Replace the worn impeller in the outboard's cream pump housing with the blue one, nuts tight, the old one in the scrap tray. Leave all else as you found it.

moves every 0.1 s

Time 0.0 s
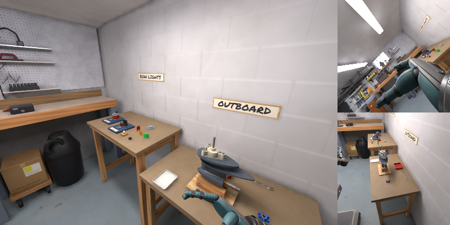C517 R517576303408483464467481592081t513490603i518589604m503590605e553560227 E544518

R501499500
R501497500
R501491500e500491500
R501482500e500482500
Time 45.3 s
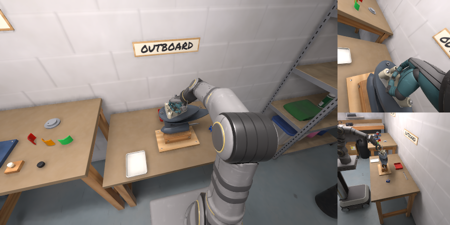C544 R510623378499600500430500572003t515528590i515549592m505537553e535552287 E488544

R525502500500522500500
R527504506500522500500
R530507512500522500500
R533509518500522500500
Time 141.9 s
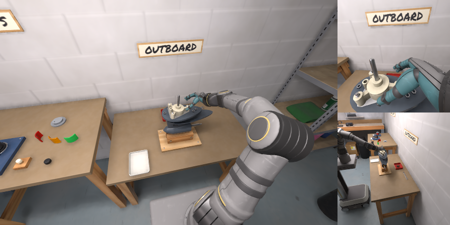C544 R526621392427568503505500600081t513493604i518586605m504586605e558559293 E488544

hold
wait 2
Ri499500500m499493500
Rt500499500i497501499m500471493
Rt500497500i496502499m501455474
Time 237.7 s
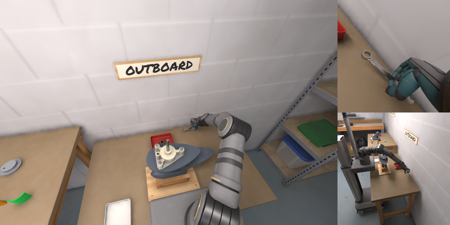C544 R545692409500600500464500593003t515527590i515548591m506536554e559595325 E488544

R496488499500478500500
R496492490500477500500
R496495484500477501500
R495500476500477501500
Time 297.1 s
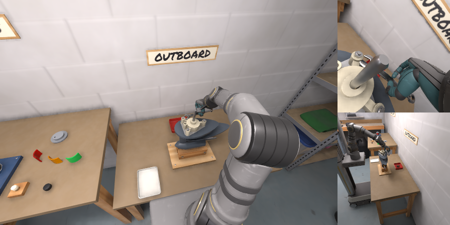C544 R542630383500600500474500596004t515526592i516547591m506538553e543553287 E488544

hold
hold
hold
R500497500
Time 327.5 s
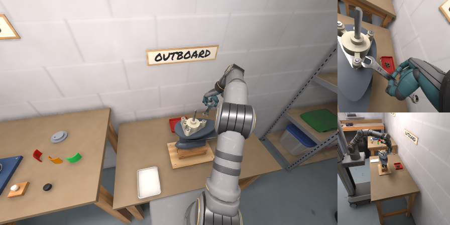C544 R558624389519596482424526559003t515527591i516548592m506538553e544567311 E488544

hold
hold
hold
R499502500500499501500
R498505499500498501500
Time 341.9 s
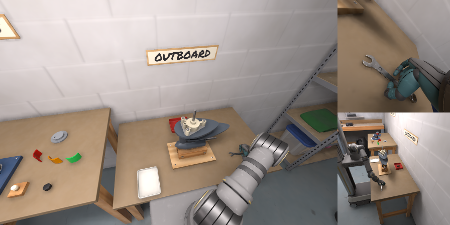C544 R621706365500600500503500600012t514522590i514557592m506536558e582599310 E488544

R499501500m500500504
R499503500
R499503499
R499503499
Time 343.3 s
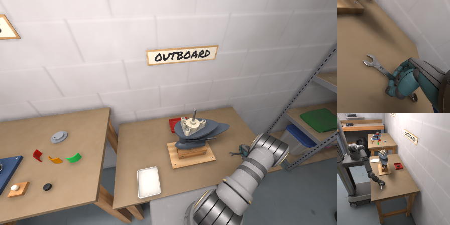C544 R621707365500600500503500600004t514527590i515550591m506536562e583600310 E488544

Rt500498500i500500501
Rt500500499i500499499m500500499
Rt501502498i501497498m500500497
hold
Rt501504499i501496499m500500497
Ri500497500m500500497
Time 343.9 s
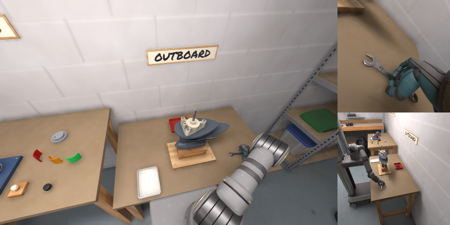C544 R621707365500600500503500600003t515527589i516549590m506536559e583600310 E488544

hold
R499500500i500497499m500500497
R500499500t500504499i500496499
R500496500m500500497
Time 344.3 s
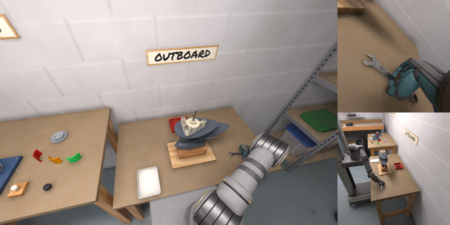C544 R621707365500600500503500600003t515527590i515549591m506536556e582600310 E488544

R500493500
R500490500
R500487501t501504499m500501499
R499483501t501505498i501496499
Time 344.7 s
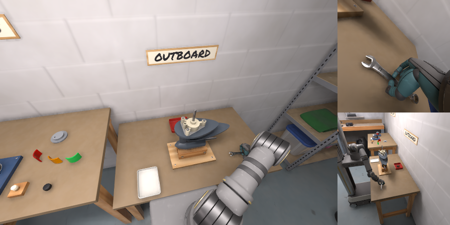C544 R621703365500600500503500600002t515527591i515548591m506537554e582597309 E488544

R499481501
R500482500
R500487500
R500493500
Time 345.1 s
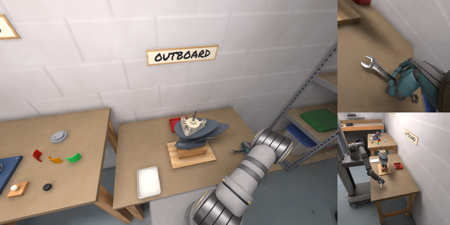C544 R621698365500600500503500600003t515527591i516547591m506537553e580593309 E488544

hold
hold
hold
B497496500
R499499500 B491487500
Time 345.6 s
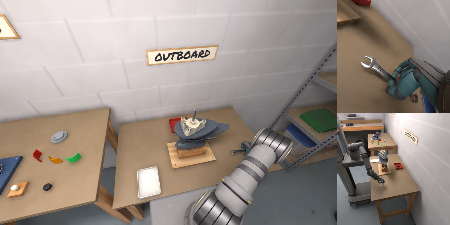C544 R621697364500600500503500600003t515527591i516547591m506537553e581592309 E488544

B482474500
B474463500
B469455500
B467452500
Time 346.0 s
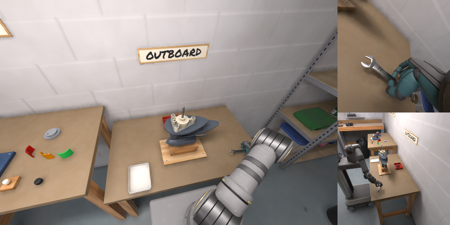C544 R621697365500600500503500600003t515527591i516547591m506537553e580592309 E488544

B468454500
B472460500
B479469500
B487481500
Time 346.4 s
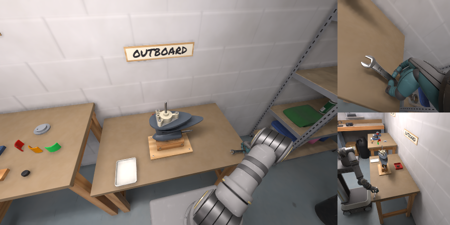C544 R620698365499600500503500600003t515527591i516547591m506537553e580592309 E488544

hold
hold
hold
hold
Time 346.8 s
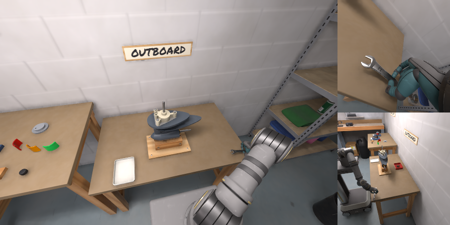C544 R621697365500600500503500600003t515527591i516547591m506537553e580592309 E488544

hold
hold
R496492502500502500500
R492482504500504500500
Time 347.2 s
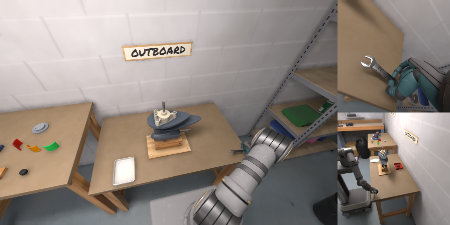C544 R621697365500600500503500600003t515527591i516547591m506537553e580592309 E488544

R485466507500508500500
R479453509500511501500
R475445510500513501500
R473442511500513501500
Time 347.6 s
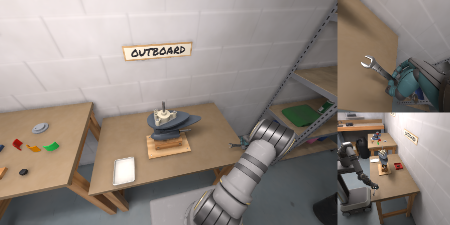C544 R614683367499600500515500599003t515527591i516547591m506537553e572579307 E488544

R472441510500512501500
R470441509500510501500
R468443507500507501500
R467444505
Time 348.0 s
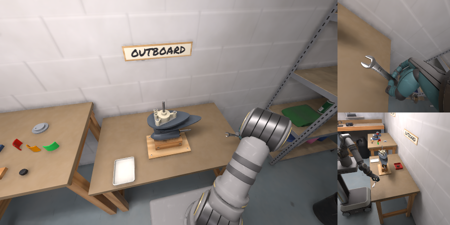C544 R604663370498600501528500596003t515527591i516547591m506537553e558565303 E488544

R466445504
R465446503499501500500
R463448502
R459451500
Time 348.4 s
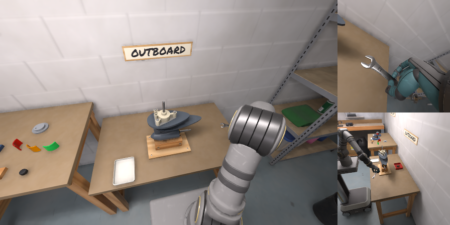C544 R592644371499600500529500596003t515527591i516547591m506537553e545556294 E488544

R454458496
R449464493
R445469491t501506497m500501499
R443471490
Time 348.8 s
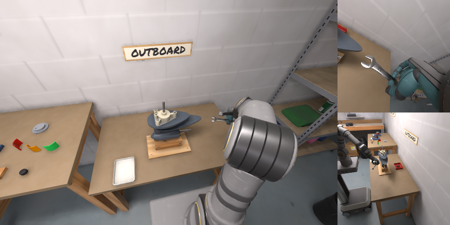C544 R575630369499600500529500596003t515527591i516547591m506538553e538551280 E488544

R442472490
R442474490
R442480492498501501500
R442488494496503502500
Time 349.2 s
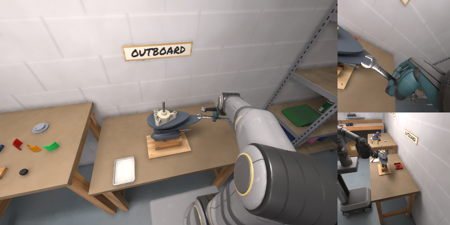C544 R554621366498600500529500596003t515527591i516547591m506538552e538550267 E488544

R441497497493504503500
R441503499492505504500
R441506500491506504500
R441507500491506504500
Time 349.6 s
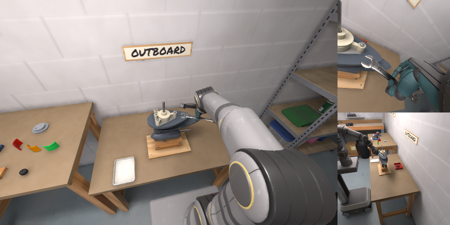C544 R534621364495600492534510594003t515527591i516547591m506538552e536550268 E488544

R442508500491506504500
R445507499492505503500
R455506500494504503500
R467504500495503502500
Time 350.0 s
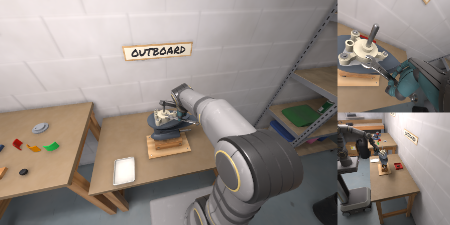C544 R514624363491598483539520590003t515527591i516547591m506538552e533550275 E488544

R482502500
R492500500499501501500
hold
hold
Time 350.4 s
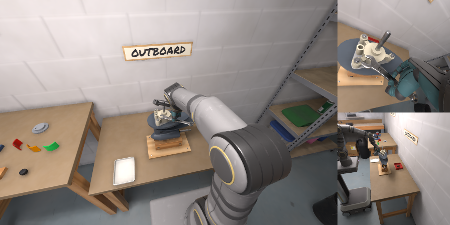C544 R509624363489597480541522588003t515527591i516547591m506538552e531550277 E488544

R501500501
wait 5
R502499501
hold
hold
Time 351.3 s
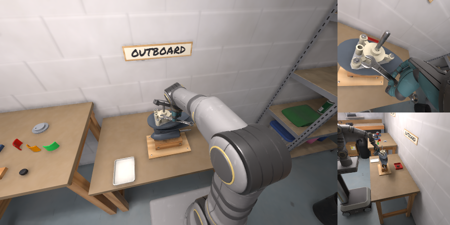C544 R510624363489597481541522588003t515527591i516547591m506538552e531550277 E488544

hold
R500500500
hold
R500503501499500500500
R499506501498499501500
R499511502497498502500
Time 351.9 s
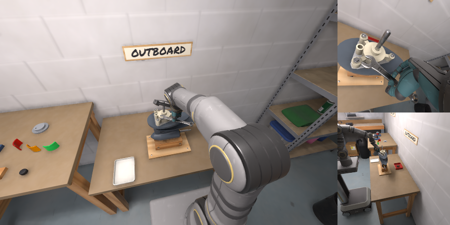C544 R510625363489597480541523588003t515527591i516547591m506538552e531550278 E488544

R498514502496498503500
R496514502496498502500
R494511502
R493506502499500501500
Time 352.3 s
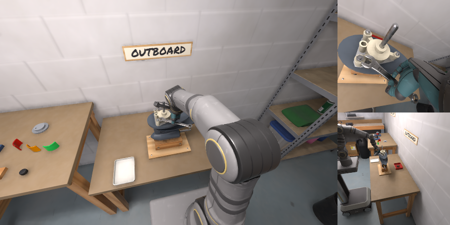C544 R508630364487596475538528588003t515527591i516547591m506538552e530551281 E488544

R494503501
R494501500
R495500501
R495500501500499500500
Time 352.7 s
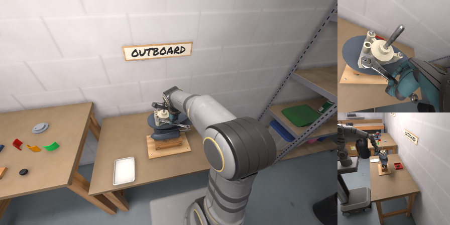C544 R506631364486596475538528588003t515527591i516547591m506538552e530551282 E488544

R496499502
R497499501
R498500500
R499500500
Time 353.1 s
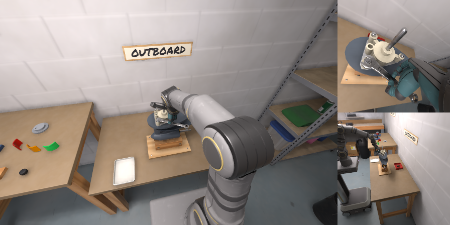C544 R505630364487596475537528588003t515527591i516547591m506538552e529551282 E488544

hold
hold
hold
R500500500501501500500t502508496i500496498m500499501
R499500499504503497500t502512494i501492496
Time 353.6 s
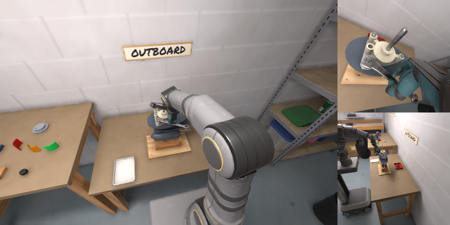C544 R504631364486596476538528588002t515527591i516547591m506538553e529551282 E488544

R499500497508505494500t503516491i502488494
R498499495512506492500
R498499494513507492500t503516491
R497500494514507491500t503514492
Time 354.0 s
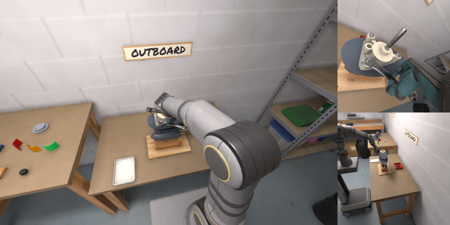C544 R504631363494599489546512588002t515528591i515548592m506537553e529551279 E488544

R497500495513508492500t502513493i502489494m500501499
R497501495509509494500t502512494i502489494
R497500494505510497500t502511494i502490494
R496501494501510499500t502509495i501490494
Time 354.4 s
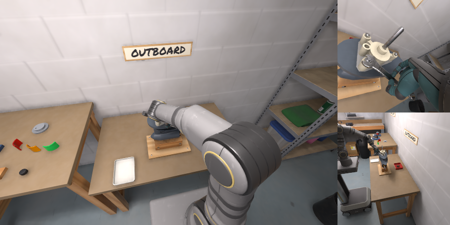C544 R503631361500600500556500583002t515529591i517549593m506538552e529551277 E488544

R496500494500511499500t502508496i500491495
R495501494500511500500
R496501494500512500500
R496500494500511500500
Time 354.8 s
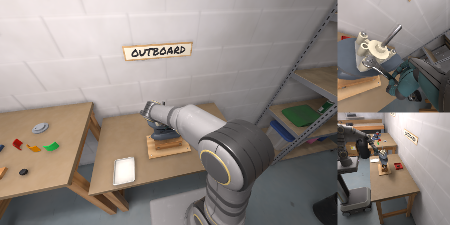C544 R502631359500600501567500574002t514529590i515549593m506538552e528551279 E488544

R496500494499511500500
R495501494499512500500
R495501494499512500500
R495501494500512500500
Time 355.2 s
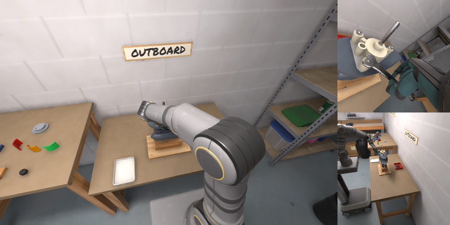C544 R500631357500600500577500564002t514529590i515549593m506538552e526551281 E488544

R495500494500511500500
R494500494500511500500
R494500494499512500500
R494501495499512500500
